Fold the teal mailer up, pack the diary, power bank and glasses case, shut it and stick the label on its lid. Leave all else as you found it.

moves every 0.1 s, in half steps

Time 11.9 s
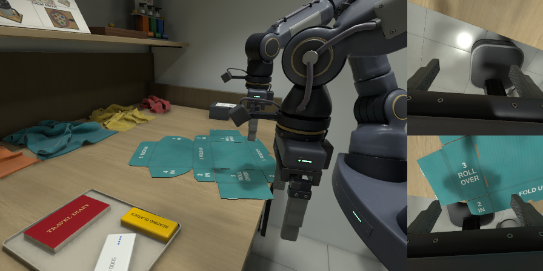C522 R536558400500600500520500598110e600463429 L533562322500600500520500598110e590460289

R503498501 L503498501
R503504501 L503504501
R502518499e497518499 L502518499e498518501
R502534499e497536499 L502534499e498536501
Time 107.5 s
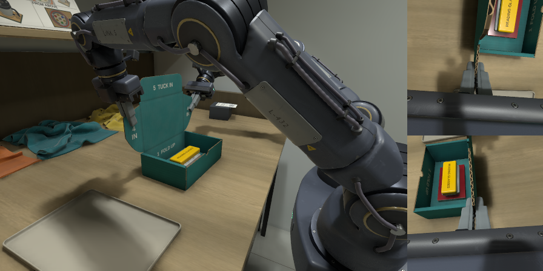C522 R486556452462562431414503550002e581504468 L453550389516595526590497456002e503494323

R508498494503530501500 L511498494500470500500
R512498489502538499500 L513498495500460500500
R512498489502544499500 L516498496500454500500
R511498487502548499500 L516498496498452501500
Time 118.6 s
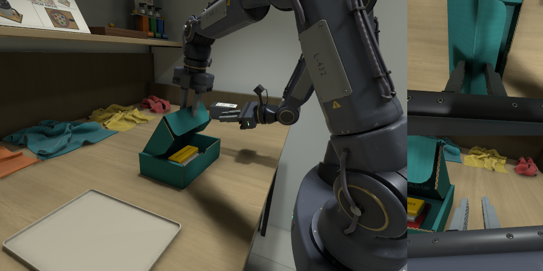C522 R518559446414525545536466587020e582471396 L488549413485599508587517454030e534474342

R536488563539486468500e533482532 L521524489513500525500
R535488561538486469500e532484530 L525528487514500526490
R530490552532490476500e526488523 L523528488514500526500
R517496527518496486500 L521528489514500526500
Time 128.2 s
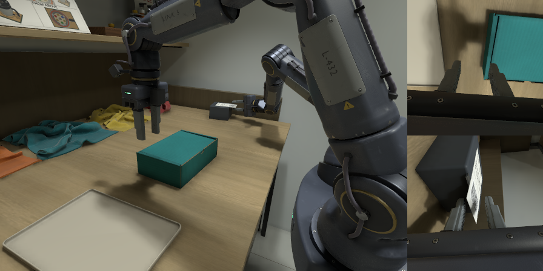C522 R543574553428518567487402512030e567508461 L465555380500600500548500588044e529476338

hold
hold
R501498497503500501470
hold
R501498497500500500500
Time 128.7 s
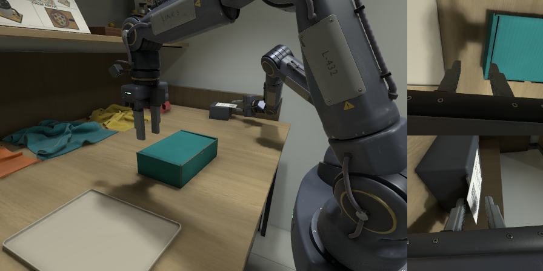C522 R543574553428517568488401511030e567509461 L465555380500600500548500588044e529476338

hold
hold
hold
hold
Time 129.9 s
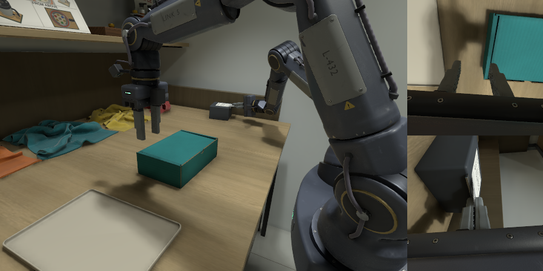C522 R543573553428516568487401510001e574504464 L465555380500600500548500588044e529475338

Re551478518
R504498498e546482514
R513492495e531482504
R525482491
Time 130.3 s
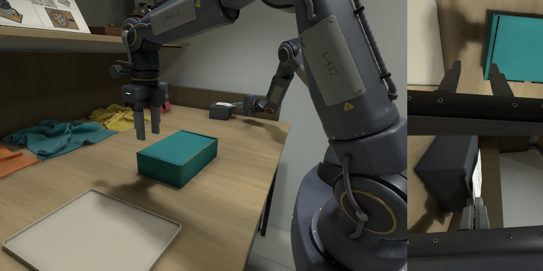C522 R544573553428517567487401512000e584500466 L465555380500600500548500588044e528476338

R535470488
R543462486
R546460484
R550454483499500498500
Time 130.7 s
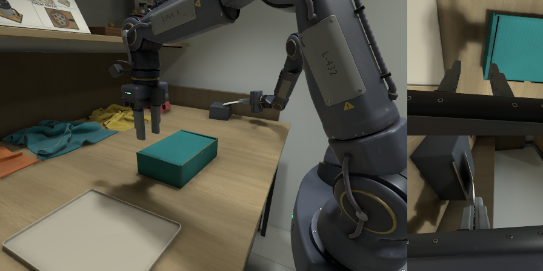C522 R553566550428517568487402512000e589493464 L465555380500600500548500588044e529476338

R553448481496500497500
R544446468496500497500
R509460436498502496500
R477476410498504496500
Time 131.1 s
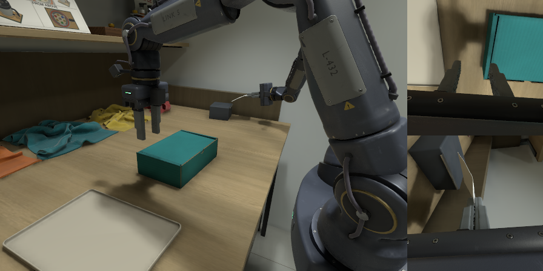C522 R560556543429520568485402514000e598482455 L466555380500600500548500588044e529476338

R453488396
R445496393500504500500
R443500392500504500500
R443500392499504498500e490478451
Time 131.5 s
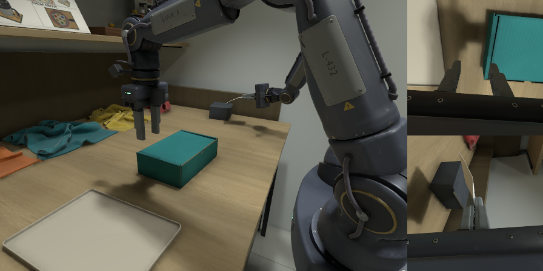C522 R551555523431521570485402515000e601473443 L465555380500600500548500588044e528476338

R444498394499504498500
R444498396500504500500
R444500394498504501500
R444500394498504501500
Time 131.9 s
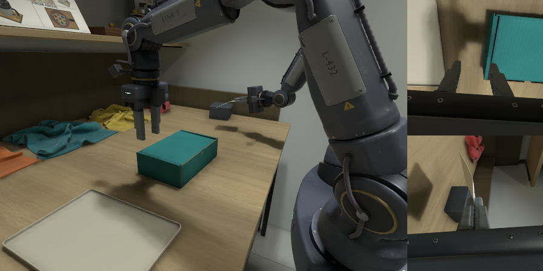C522 R536555497434523572485403517000e597470432 L465555380500600500548500588044e528476338

R444498394500504500500
R446498395499506498500
R446500395
R444500396500504500500
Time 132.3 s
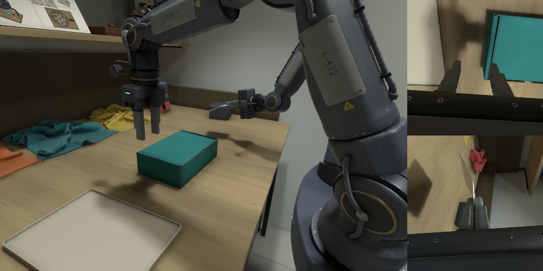C522 R526555476436524573484403518000e589469417 L465555380500600500548500588044e529476338

R444500394500506500500
R445498393498506501500
R448498398498504501500
R445500398497504499500
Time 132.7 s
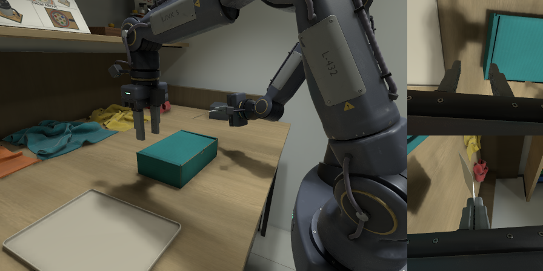C522 R511555450439524576485403519000e582471399 L465555380500600500548500588044e529476338

R445500398499506498500
R446500395
R447500397498504501500
R446500399497504499500
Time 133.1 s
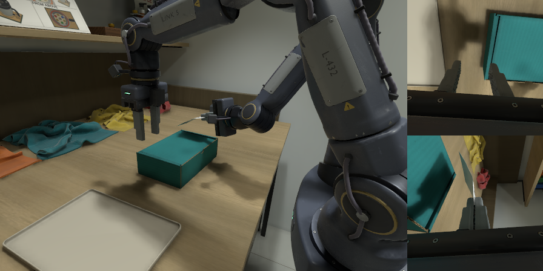C522 R499555427442525578485403520000e577476384 L465555380500600500548500588044e528476338

R444500396499504498500
R453500407500504500500
R476498451
R495498487
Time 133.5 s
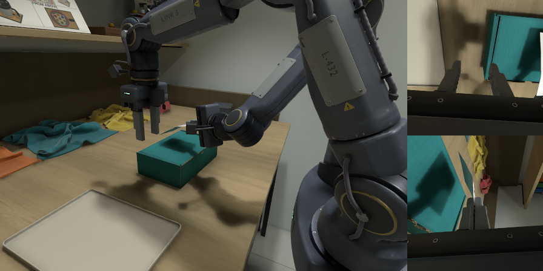C522 R489556409444526579485403521000e572482376 L465555380500600500548500588044e528476338

hold
hold
hold
hold
R503498505
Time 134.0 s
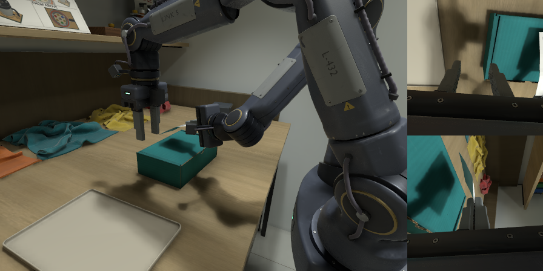C522 R489556409444526579485403521000e572482376 L465555380500600500548500588044e528476338

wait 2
R503498501
hold
L504500503500500500486
R503512501 L510504536
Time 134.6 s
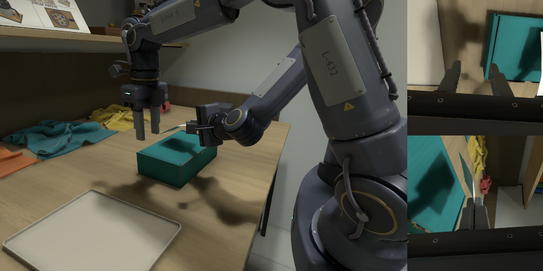C522 R489556410444526579485403521000e572482376 L465555380500600500548500588044e528476338

R503532501 L522508584
R505542502 L530512611
R506540499 L531514617500498500500
R509532495 L529518609
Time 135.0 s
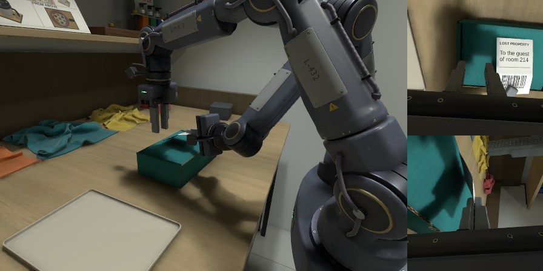C522 R489562410444526579485403521000e569486374 L469557398500600500547500588029e528481351

R511528494 L530524602
R512524496 L520536571501500502500
R512520496 L509546534
R509514495 L504552512
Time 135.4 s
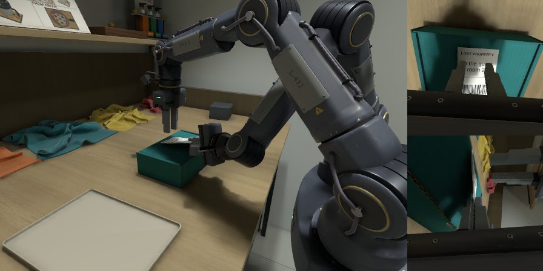C522 R491569409444526579485403521000e567489371 L474566417500600500547500588030e527488362

L503550501e497514515
L502538499
L503522501
L502512499
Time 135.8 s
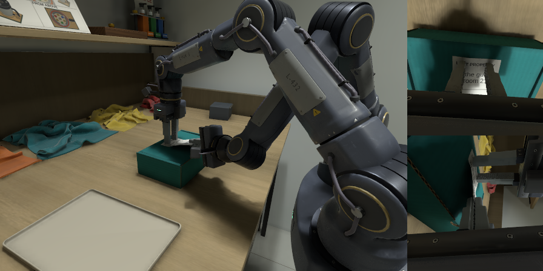C522 R492570408444526579485403521000e567489371 L474574417500600500547500588030e527490364

L502512499
L502514499
hold
hold
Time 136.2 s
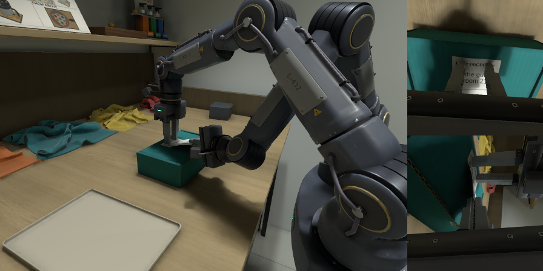C522 R492570408444525579485403520000e566490371 L474574417499600500547500588030e527490364

R502498499498500501514
hold
hold
hold
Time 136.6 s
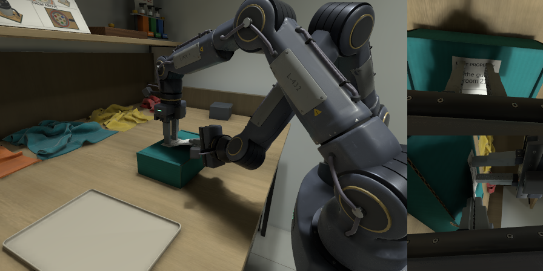C522 R492570408444525579485403520000e566490371 L474574417499600500547500588030e527491364

hold
hold
R508498498
R520494491
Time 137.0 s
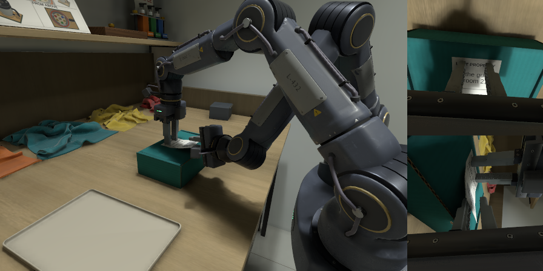C522 R492570408444526579485403521014e567489371 L474574417499600500547500588029e527491364

R531488490500496500500
R534486504496484497500e529464525
R530486522494470494500
R524488541494460492500
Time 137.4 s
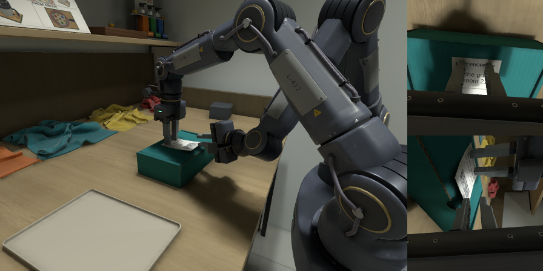C522 R499567409435529571480404521014e573482376 L474574417499600501547500588029e526491364

R522488554490456490500 L502506499
R525486568488458486500 L502496499
R528482582486462482500 L512488493
R528478591486478478500 L541488478
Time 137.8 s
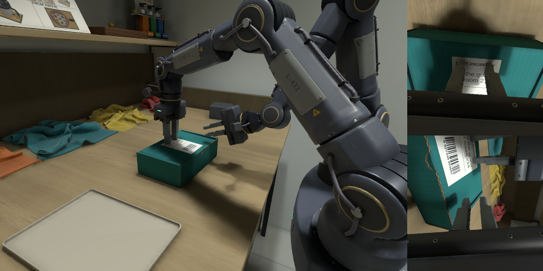C522 R503565421422539548466408520014e584470400 L474574417500600500547500588030e527490363

R528474596487492475500 L558494469
R524470575490498476500 L541502478
R520470555491500480500 L511506492
R520472546491502482500 L499508498
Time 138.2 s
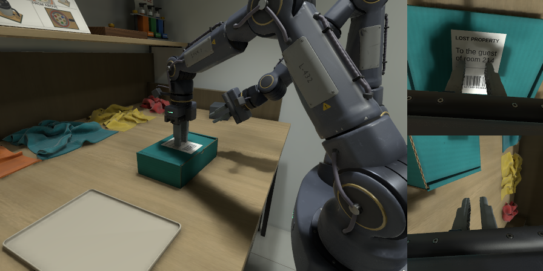C522 R509560440427557538450418526014e601465412 L483574413499600500547500588030e532484359

R520478537492500484500
R515476524493500488500 L502502499
R511474517495500491500 L501502497
R509468513496500493500 L501504497
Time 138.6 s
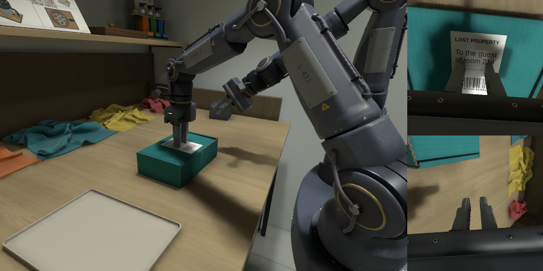C522 R512554447434567534441426531014e602465393 L483575413500600500547500588030e531484360

R513472516496500493500
R516476517497500490500e485514458 L501506497
R516478517495502491500e489508479 L501508497
R515480515495502491500e493504488
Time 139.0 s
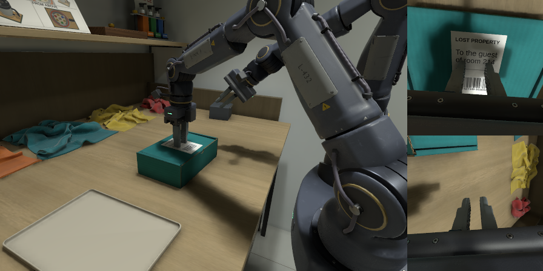C522 R515548451439572532436431534014e598468382 L483575413499600500547500588029e531484360

R510488510e496502497
Re498502501
L501498497
L506488494
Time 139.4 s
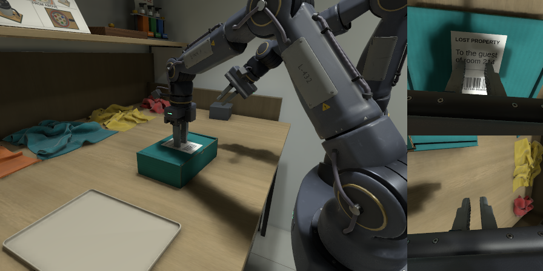C522 R516547452440574531435433535014e598469381 L483575413500600500547500588030e531484360

L534488482
L559494471
L547504477
L516510492
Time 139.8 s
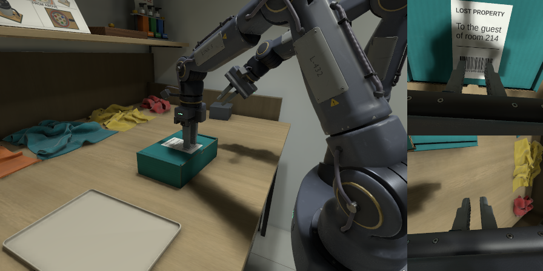C522 R516547452440574531435433535014e598469381 L491573409500600500547500588030e536479355

L501512497
L502510499
L502508499
hold
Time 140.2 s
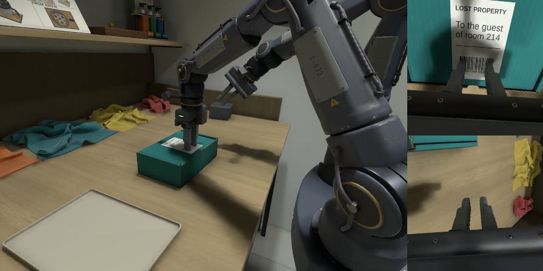C522 R516547452440574531435433535014e598469381 L491575409499600500547500588030e536479356

hold
R502498499
R502498499499500498536 L501502497
L499470494
L496434484
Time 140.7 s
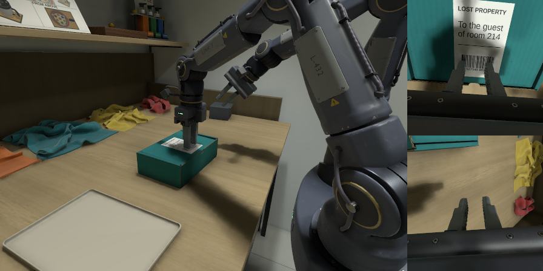C522 R516547452441575531434434535030e597469381 L491571408500600500547500588030e536479355

L489416458
L481420431
L474430412
L472436404
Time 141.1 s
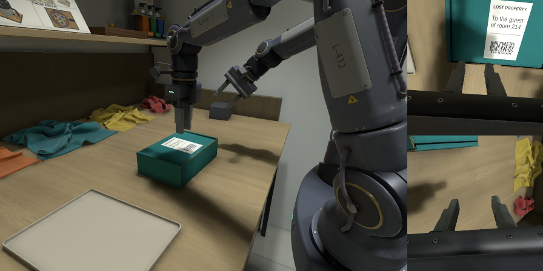C522 R516547452441575531434433535050e597469381 L486554392500600500547500588030e538472341

L471438402
L472440409
L483464443
L497488481
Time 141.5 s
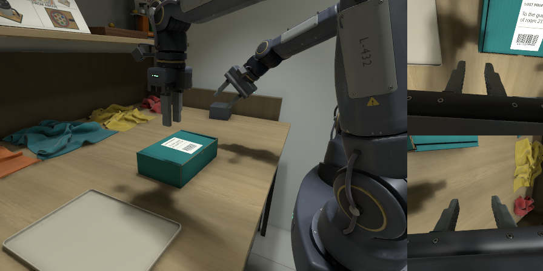C522 R516547452441575531434433535050e597469381 L481545377500600501547500588030e540469328

hold
hold
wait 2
R503500496
L504498503
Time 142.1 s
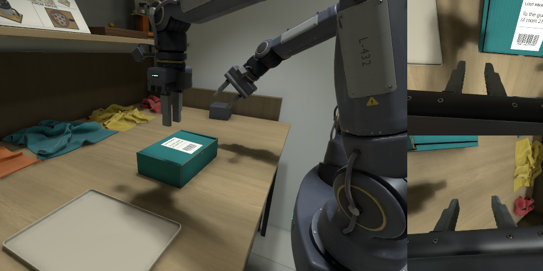C522 R516547452441575531434433535050e597469381 L481545377500600500547500588030e540469328

hold
hold
hold
hold
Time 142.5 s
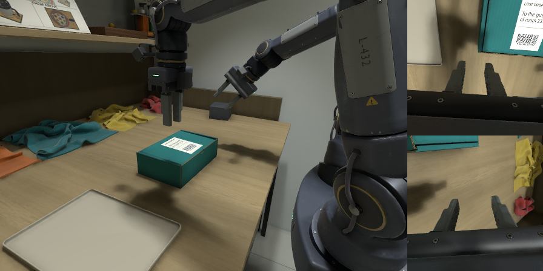C522 R516547452441575531434433535050e597469380 L481545377500600500547500588030e540469328

hold
hold
hold
hold
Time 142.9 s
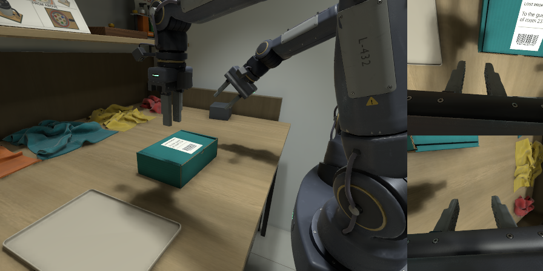C522 R516547452441575531434433535050e597469380 L481545377500600500547500588030e540469328

hold
hold
hold
hold
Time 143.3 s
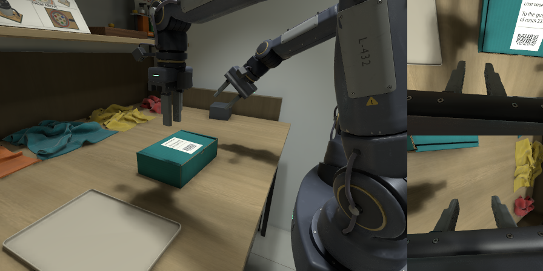C522 R516547452441575531434433535050e597469380 L481545377500600500547500588030e540469328

done
